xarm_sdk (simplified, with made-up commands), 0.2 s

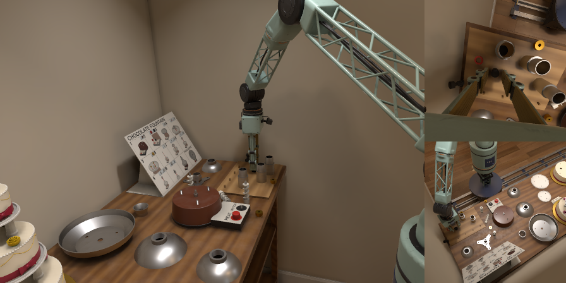R 651 -647 52, 0 0 -100, -8 100 0, 43. Camera 286 708 665, 37 -87 -33, -93 -36 -7
arm.set_servo_cartesian([650.6, -646.8, 51.7, 179.7, 0.0, -175.3])
arm.set_gripper_position(206)

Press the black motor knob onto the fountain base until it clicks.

arm.set_servo_cartesian([650.7, -646.9, 43.9, 179.9, 0.1, -175.3])
